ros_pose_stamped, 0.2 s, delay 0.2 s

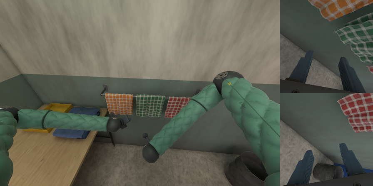R 548 -81 160, 73 -36 -58, 48 -32 81, 48. L 664 192 163, 71 -18 -68, 31 -78 54, 47. Base. Head 8 35. Camera 151 16 823, 81 11 -58, 14 -99 0
right_pose: {position: {x: 0.5484, y: -0.0812, z: 0.1602}, orientation: {x: 0.770, y: 0.441, z: 0.258, w: 0.381}}
right_gripper: {position: 0.0482}
left_pose: {position: {x: 0.6636, y: 0.1920, z: 0.1634}, orientation: {x: 0.879, y: 0.256, z: 0.345, w: 0.205}}
left_gripper: {position: 0.0474}
base: {forward: 0.0000, left: 0.0000, turn_left: 0.000}
head: {pan: 0.138, tilt: 0.611}

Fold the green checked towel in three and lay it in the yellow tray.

right_pose: {position: {x: 0.5768, y: -0.0867, z: 0.1302}, orientation: {x: 0.705, y: 0.475, z: 0.323, w: 0.416}}
right_gripper: {position: 0.0452}
left_pose: {position: {x: 0.6679, y: 0.1802, z: 0.1341}, orientation: {x: 0.860, y: 0.189, z: 0.453, w: 0.137}}
base: {forward: 0.0000, left: -0.0001, turn_left: 0.000}
